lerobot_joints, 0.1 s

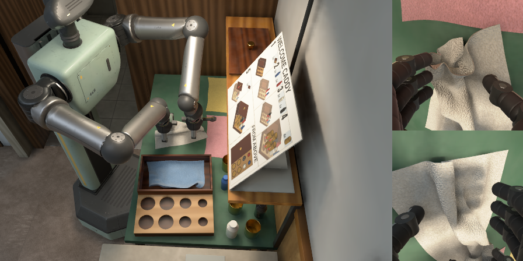R joints 92 11 -109 112 -50 0 76, 347 109 847, -16 36 -92, -37 84 39, 79, tips 0 -49 145, 23 47 147, 0 47 147, -23 47 147. L joints 107 12 -131 102 -72 16 -74, 455 184 841, -16 35 -92, 37 -85 -38, 59, tips 0 39 145, 23 -37 146, 0 -38 147, -23 -38 147. Torso joints 705. Base. Camera 908 -696 2065, -28 55 -78, 89 45 0
{"right_j1.pos": 91.9, "right_j2.pos": 10.8, "right_j3.pos": -108.5, "right_j4.pos": 112.4, "right_j5.pos": -49.9, "right_j6.pos": 0.2, "right_j7.pos": 76.0, "right_grip.pos": 63, "right_thumb_x.pos": 0.0, "right_thumb_y.pos": -49.4, "right_thumb_z.pos": 144.8, "right_index_x.pos": 23.0, "right_index_y.pos": 47.3, "right_index_z.pos": 146.5, "right_middle_x.pos": 0.0, "right_middle_y.pos": 47.2, "right_middle_z.pos": 146.5, "right_ring_x.pos": -23.0, "right_ring_y.pos": 47.1, "right_ring_z.pos": 146.7, "left_j1.pos": 107.0, "left_j2.pos": 11.9, "left_j3.pos": -131.2, "left_j4.pos": 101.7, "left_j5.pos": -72.2, "left_j6.pos": 16.5, "left_j7.pos": -74.4, "left_grip.pos": 47, "left_thumb_x.pos": 0.0, "left_thumb_y.pos": 39.3, "left_thumb_z.pos": 144.9, "left_index_x.pos": 23.0, "left_index_y.pos": -37.3, "left_index_z.pos": 146.4, "left_middle_x.pos": 0.0, "left_middle_y.pos": -37.5, "left_middle_z.pos": 146.9, "left_ring_x.pos": -23.0, "left_ring_y.pos": -37.5, "left_ring_z.pos": 146.9, "t1.pos": 705.1, "forward.pos": 0.0, "left.pos": 0.0, "turn_left.pos": 0.0}

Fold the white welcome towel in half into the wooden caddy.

{"right_j1.pos": 92.2, "right_j2.pos": 10.4, "right_j3.pos": -109.6, "right_j4.pos": 112.1, "right_j5.pos": -48.8, "right_j6.pos": 0.1, "right_j7.pos": 76.0, "right_grip.pos": 63, "right_thumb_x.pos": 0.0, "right_thumb_y.pos": -49.6, "right_thumb_z.pos": 144.8, "right_index_x.pos": 23.0, "right_index_y.pos": 47.9, "right_index_z.pos": 146.5, "right_middle_x.pos": 0.0, "right_middle_y.pos": 48.1, "right_middle_z.pos": 146.6, "right_ring_x.pos": -23.0, "right_ring_y.pos": 46.7, "right_ring_z.pos": 146.7, "left_j1.pos": 106.6, "left_j2.pos": 11.9, "left_j3.pos": -131.3, "left_j4.pos": 101.6, "left_j5.pos": -71.9, "left_j6.pos": 16.0, "left_j7.pos": -74.2, "left_grip.pos": 47, "left_thumb_x.pos": 0.0, "left_thumb_y.pos": 39.1, "left_thumb_z.pos": 144.3, "left_index_x.pos": 23.0, "left_index_y.pos": -37.4, "left_index_z.pos": 146.4, "left_middle_x.pos": 0.0, "left_middle_y.pos": -37.4, "left_middle_z.pos": 147.0, "left_ring_x.pos": -23.0, "left_ring_y.pos": -37.9, "left_ring_z.pos": 147.1, "t1.pos": 702.9, "forward.pos": 0.0, "left.pos": -0.1, "turn_left.pos": 0.0}
